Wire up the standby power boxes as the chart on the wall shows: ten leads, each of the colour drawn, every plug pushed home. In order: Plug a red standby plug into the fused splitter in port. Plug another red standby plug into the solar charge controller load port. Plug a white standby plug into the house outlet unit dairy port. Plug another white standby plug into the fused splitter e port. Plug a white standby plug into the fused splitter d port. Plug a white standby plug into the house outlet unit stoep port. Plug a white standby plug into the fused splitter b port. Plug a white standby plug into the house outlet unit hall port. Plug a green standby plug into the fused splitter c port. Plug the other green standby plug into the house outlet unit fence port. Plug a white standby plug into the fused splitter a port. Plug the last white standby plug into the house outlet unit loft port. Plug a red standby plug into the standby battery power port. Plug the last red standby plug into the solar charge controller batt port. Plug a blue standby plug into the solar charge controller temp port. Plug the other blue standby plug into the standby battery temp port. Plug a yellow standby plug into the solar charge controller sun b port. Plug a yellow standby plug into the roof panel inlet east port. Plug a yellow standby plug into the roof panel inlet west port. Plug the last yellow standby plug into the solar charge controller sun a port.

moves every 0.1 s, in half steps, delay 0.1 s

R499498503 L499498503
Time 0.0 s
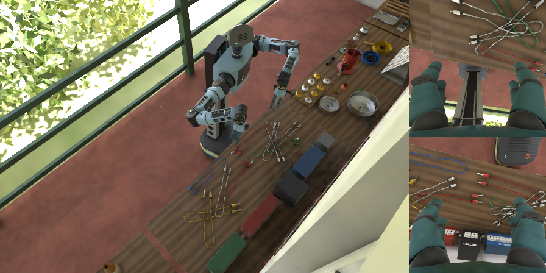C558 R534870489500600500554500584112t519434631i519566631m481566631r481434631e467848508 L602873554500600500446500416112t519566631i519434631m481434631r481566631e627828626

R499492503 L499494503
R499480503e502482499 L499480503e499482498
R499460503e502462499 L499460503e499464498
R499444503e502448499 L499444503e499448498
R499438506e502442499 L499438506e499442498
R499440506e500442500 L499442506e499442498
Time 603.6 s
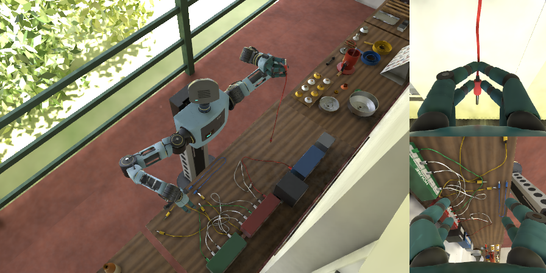C558 R457859380521597515442500581088t519448632i519552631m481552631r481448631e387826417 L580746496570484431570500571000t519505630i519496631m481488631r481512631e585808566

hold
hold
hold
hold
hold
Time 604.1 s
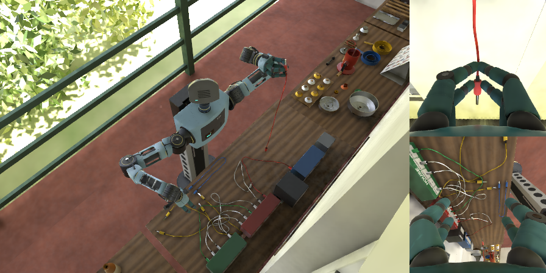C558 R457859380521597515442500581088t519448632i519552631m481552631r481448631e387826417 L580746496570484431570500571000t519505630i519496631m481488631r481512631e585808566

hold
hold
hold
hold
hold
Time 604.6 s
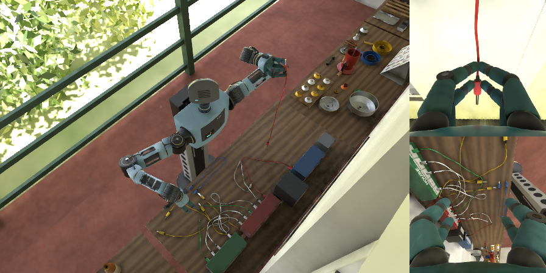C558 R457859380521597515442500581088t519448632i519552631m481552631r481448631e387826417 L580746496570484431570500571000t519505630i519496631m481488631r481512631e585808566

hold
hold
hold
hold
hold
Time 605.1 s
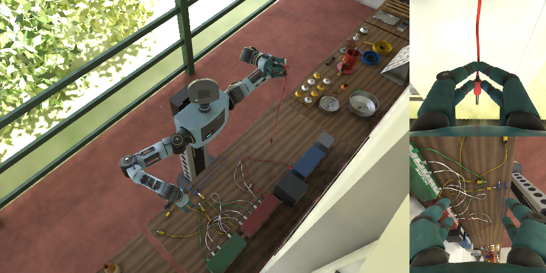C558 R457859380521597515442500581088t519448632i519552631m481552631r481448631e387826417 L580746496570484431570500571000t519505630i519496631m481488631r481512631e585808566

hold
hold
hold
hold
hold
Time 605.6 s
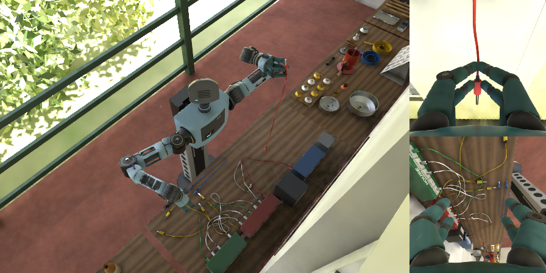C558 R457859380521597515442500581088t519448632i519552631m481552631r481448631e387826417 L580746496570484431570500571000t519505630i519496631m481488631r481512631e585808566

hold
hold
hold
hold
hold
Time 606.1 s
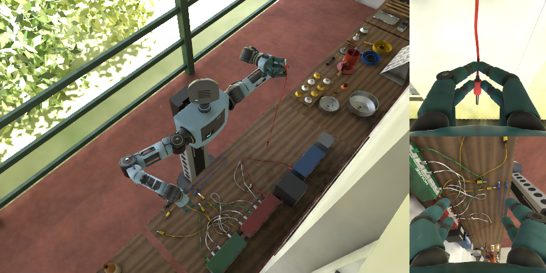C558 R457859380521597515442500581088t519448632i519552631m481552631r481448631e387826417 L580746496570484431570500571000t519505630i519496631m481488631r481512631e585808566

hold
hold
hold
hold
hold
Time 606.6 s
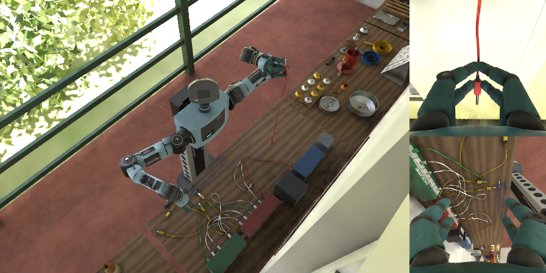C558 R457859380521597515442500581088t519448632i519552631m481552631r481448631e387826417 L580746496570484431570500571000t519505630i519496631m481488631r481512631e585808566

hold
hold
hold
hold
hold
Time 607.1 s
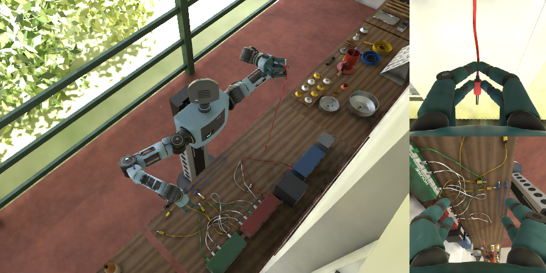C558 R457859380521597515442500581088t519448632i519552631m481552631r481448631e387826417 L580746496570484431570500571000t519505630i519496631m481488631r481512631e585808566

hold
hold
hold
hold
hold
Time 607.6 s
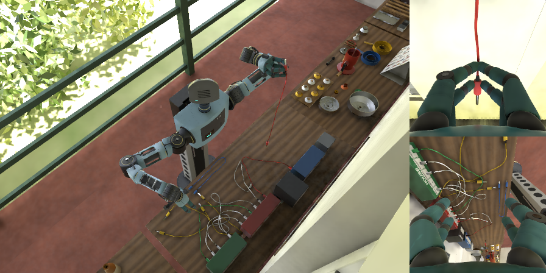C558 R457859380521597515442500581088t519448632i519552631m481552631r481448631e387826417 L580746496570484431570500571000t519505630i519496631m481488631r481512631e585808566

hold
R518512512t500508499i500490500m500491499r500510500
R539526522t500511499i500487500m500489499r500513500
R568546536498498501500t500511500i500488500m500488500r500513500
R589562546498494504500t500513500i500488500m500487500r500512500
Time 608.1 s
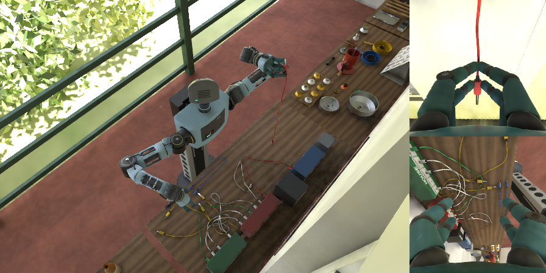C558 R459861382521597515442500581074t519455631i519545631m481545631r481455631e387826416 L580746496570484431570500571000t519505630i519496631m481488631r481512631e585808566

R608576557494488506500t500512500i500488500m500487500r500512500
R622582563493484507500t500512500i500488500m500488500r500512500
R628586566491480508500t500512500i500488500m500488500r500512500
R631588569491478508500t500511500i500488500m500488500r500512500
R631588569489476509500t500505499i500492499m500492499r500508499
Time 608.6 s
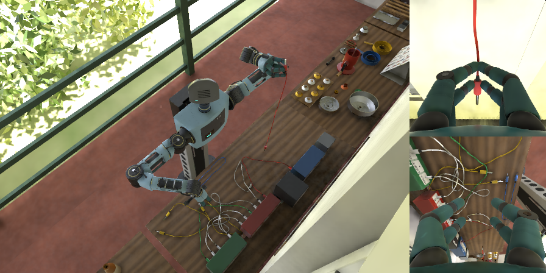C558 R480876392514598513435499576038t519473631i519528631m481528631r481472631e398829402 L580746496570484431570500571000t519505630i519496631m481488631r481512631e585808566

R630588572488476508500t500503500i500496500m500496500r500504500
R630588572488476508500t500505499i500492498m500493498r500507498
R632588571487476506500t500512496i500483494m500484494r500516494
R632590571486476507500t500503499i500495499m500495499r500505499e675562477
R632590571486476507500t500496502i500506502m500505502r500495502
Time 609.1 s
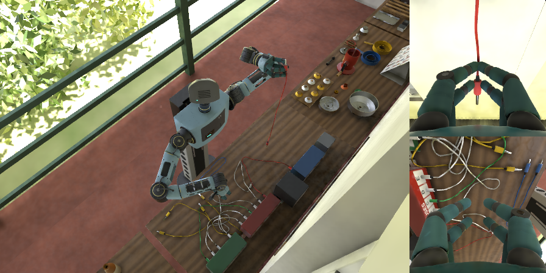C558 R504893403506599509425499566019t519482630i519517630m481517630r481483630e429843386 L580746496571484431570500571000t519505630i519496631m481488631r481512631e585808566

R629590570484476506500
R629588570484476506500
R628592568486480504500
R620596564489484502500
R599594554493488500500
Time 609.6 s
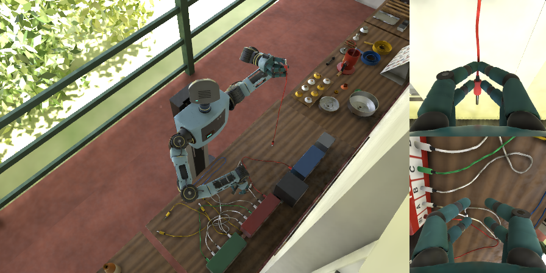C558 R533913418498600499414498551022t519481631i519519631m481519631r481481631e464854389 L580746496571485431570500571000t519505630i519496631m481488631r481512631e585808566

R573588540493492497500
R547572526
R526554514
R512532507
R504516502
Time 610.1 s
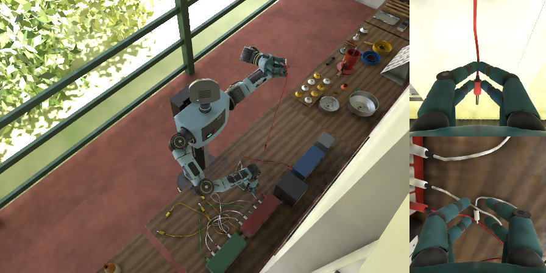C558 R548930426497600495411499546023t519481631i519520631m481519631r481481631e480861400 L580746496571484431570500571000t519505630i519496631m481488631r481512631e585808566

hold
hold
R497500499500500500500
R497500499
hold
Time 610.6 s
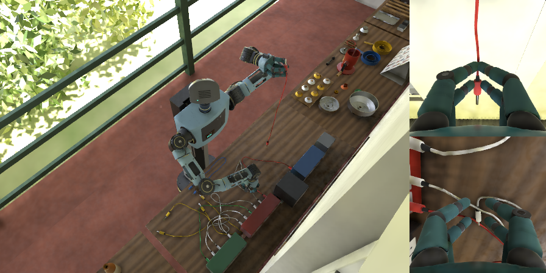C558 R549932426498600495411500546023t519481631i519520631m481519631r481481631e481862401 L580746496570484431570500571000t519505630i519496631m481488631r481512631e585808566

hold
hold
hold
hold
hold
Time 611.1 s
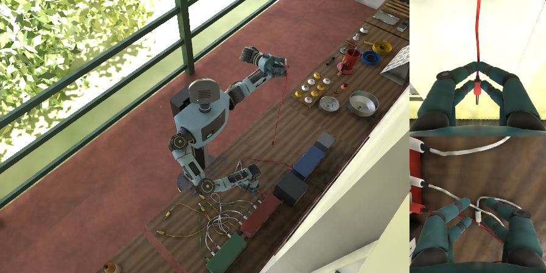C558 R549932426497600495411500546023t519481631i519520631m481519631r481481631e481862401 L580746496570484431570500571000t519505630i519496631m481488631r481512631e585808566

hold
hold
hold
hold
hold
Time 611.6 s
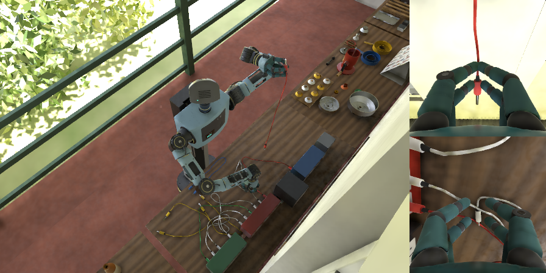C558 R549932426497600495411500546023t519481631i519520631m481519631r481481631e481862401 L580746496570484431570500571000t519505630i519496631m481488631r481512631e585808566

hold
hold
hold
hold
hold
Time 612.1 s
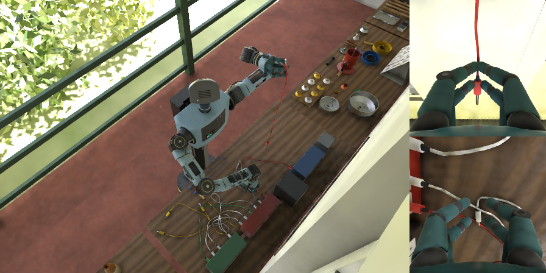C558 R549932426497600495411500546023t519481631i519520631m481519631r481481631e481862401 L580746496570484431570500571000t519505630i519496631m481488631r481512631e585808566

hold
hold
hold
hold
hold
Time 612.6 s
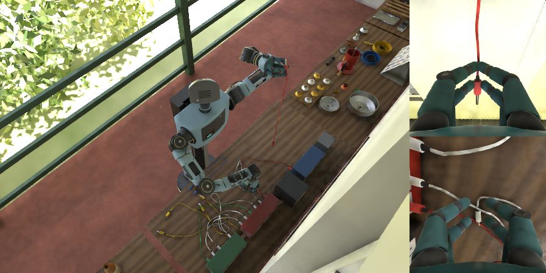C558 R549932426497600495411500546023t519481631i519520631m481519631r481481631e481862401 L580746496570484431570500571000t519505630i519496631m481488631r481512631e585808566

hold
hold
hold
hold
hold
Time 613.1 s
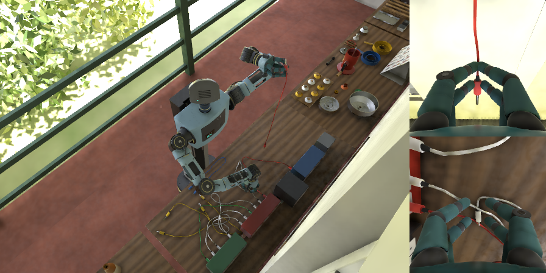C558 R549932426497600495411500546023t519481631i519520631m481519631r481481631e481862401 L580746496570484431570500571000t519505630i519496631m481488631r481512631e585808566

hold
hold
hold
hold
hold
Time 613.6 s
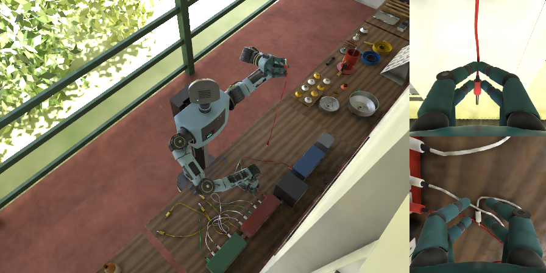C558 R549932426497600495411500546023t519481631i519520631m481519631r481481631e481862401 L580746496570484431570500571000t519505630i519496631m481488631r481512631e585808566

hold
hold
hold
hold
hold
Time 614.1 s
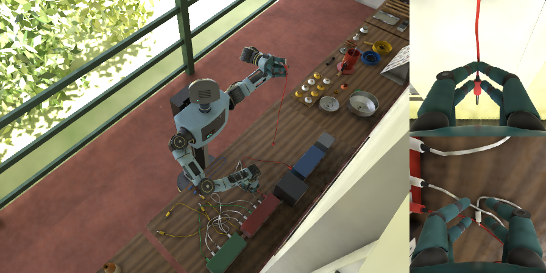C558 R549932426497600495411500546023t519481631i519520631m481519631r481481631e481862401 L580746496570484431570500571000t519505630i519496631m481488631r481512631e585808566

hold
hold
hold
hold
hold
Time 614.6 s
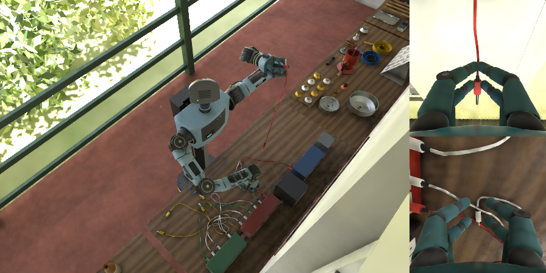C558 R549932426497600495411500546023t519481631i519520631m481519631r481481631e481862401 L580746496570484431570500571000t519505630i519496631m481488631r481512631e585808566

hold
hold
hold
hold
hold
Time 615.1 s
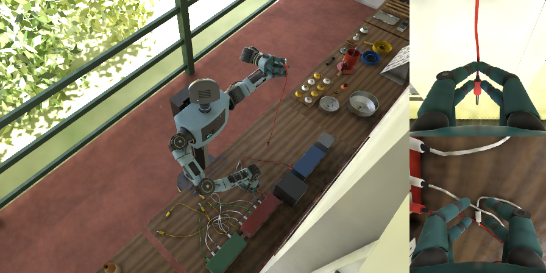C558 R549932426497600495411500546023t519481631i519520631m481519631r481481631e481862401 L580746496570484431570500571000t519505630i519496631m481488631r481512631e585808566

hold
hold
hold
hold
hold
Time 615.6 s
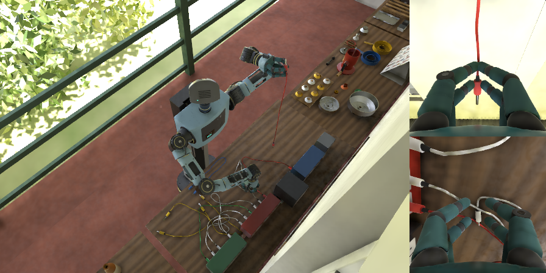C558 R549932426497600495411500546023t519481631i519520631m481519631r481481631e481862401 L580746496570484431570500571000t519505630i519496631m481488631r481512631e585808566

hold
hold
hold
hold
hold
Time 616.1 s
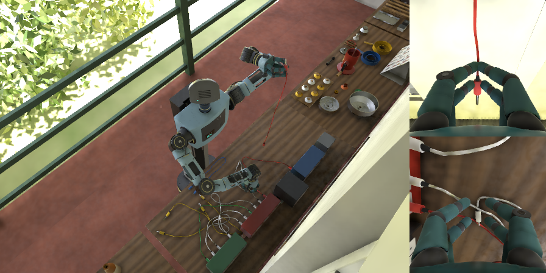C558 R549932426497600495411500546023t519481631i519520631m481519631r481481631e481862401 L580746496570484431570500571000t519505630i519496631m481488631r481512631e585808566

hold
hold
hold
hold
hold
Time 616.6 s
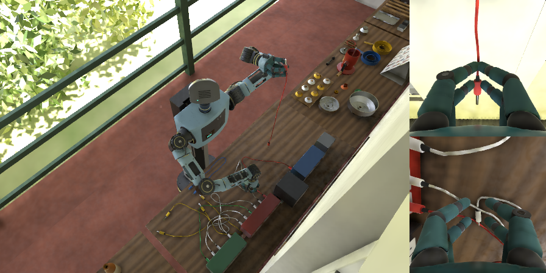C558 R549932426497600495411500546023t519481631i519520631m481519631r481481631e481862401 L580746496570484431570500571000t519505630i519496631m481488631r481512631e585808566

hold
hold
hold
hold
hold
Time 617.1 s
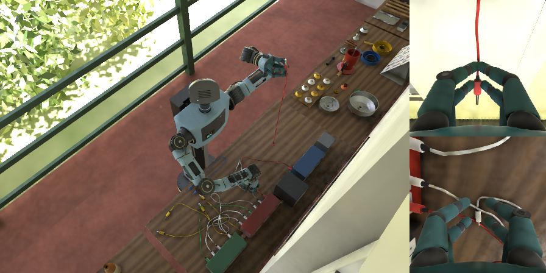C558 R549932426497600495411500546023t519481631i519520631m481519631r481481631e481862401 L580746496570484431570500571000t519505630i519496631m481488631r481512631e585808566

hold
hold
hold
hold
hold
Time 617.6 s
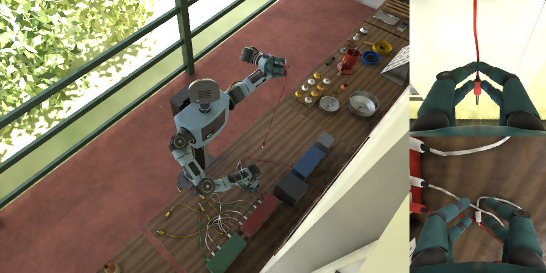C558 R549932426497600495411500546023t519481631i519520631m481519631r481481631e481862401 L580746496570484431570500571000t519505630i519496631m481488631r481512631e585808566

hold
hold
hold
hold
hold
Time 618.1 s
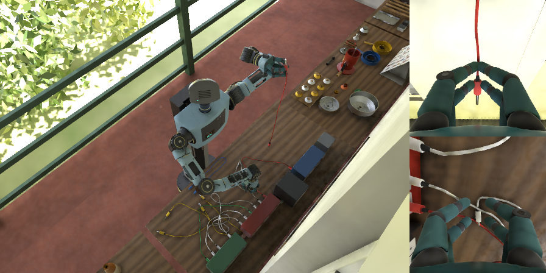C558 R549932426497600495411500546023t519481631i519520631m481519631r481481631e481862401 L580746496570484431570500571000t519505630i519496631m481488631r481512631e585808566

hold
hold
hold
hold
hold
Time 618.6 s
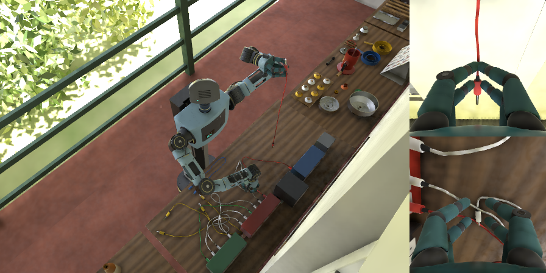C558 R549932426497600495411500546023t519481631i519520631m481519631r481481631e481862401 L580746496570484431570500571000t519505630i519496631m481488631r481512631e585808566

hold
hold
hold
hold
hold
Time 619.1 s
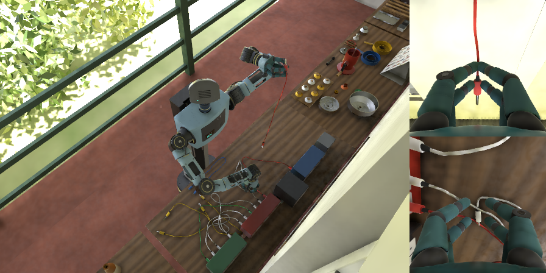C558 R549932426497600495411500546023t519481631i519520631m481519631r481481631e481862401 L580746496570484431570500571000t519505630i519496631m481488631r481512631e585808566

hold
hold
hold
hold
hold
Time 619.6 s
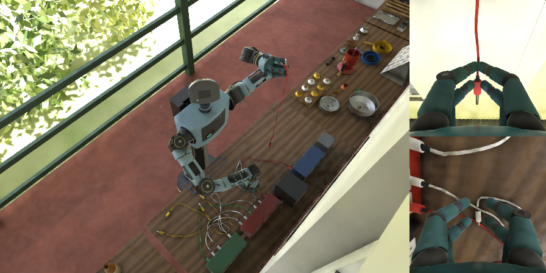C558 R549932426497600495411500546023t519481631i519520631m481519631r481481631e481862401 L580746496570484431570500571000t519505630i519496631m481488631r481512631e585808566

hold
hold
hold
hold
hold
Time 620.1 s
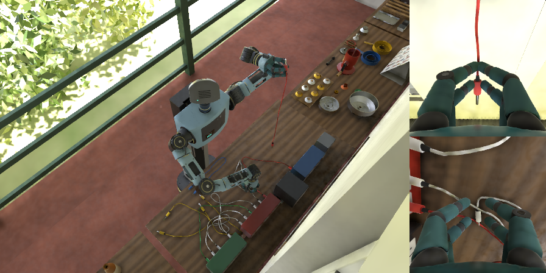C558 R549932426497600495411500546023t519481631i519520631m481519631r481481631e481862401 L580746496570484431570500571000t519505630i519496631m481488631r481512631e585808566

hold
hold
hold
hold
hold
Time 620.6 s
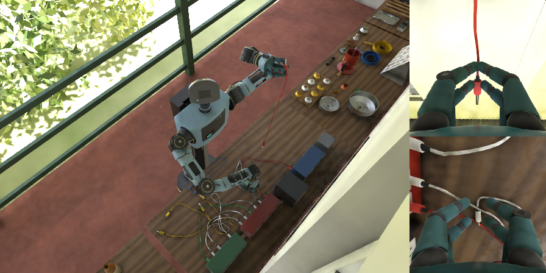C558 R549932426497600495411500546023t519481631i519520631m481519631r481481631e481862401 L580746496570484431570500571000t519505630i519496631m481488631r481512631e585808566

hold
hold
hold
hold
hold
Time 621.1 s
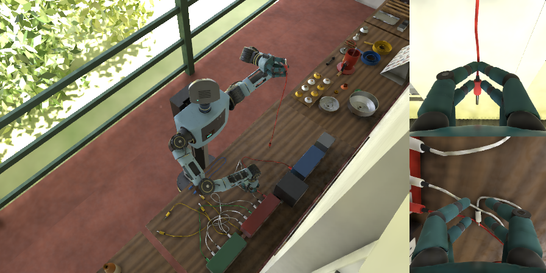C558 R549932426497600495411500546023t519481631i519520631m481519631r481481631e481862401 L580746496570484431570500571000t519505630i519496631m481488631r481512631e585808566

hold
hold
hold
hold
hold
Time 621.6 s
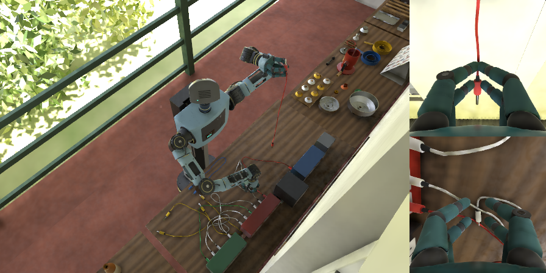C558 R549932426497600495411500546023t519481631i519520631m481519631r481481631e481862401 L580746496570484431570500571000t519505630i519496631m481488631r481512631e585808566

hold
hold
hold
hold
hold
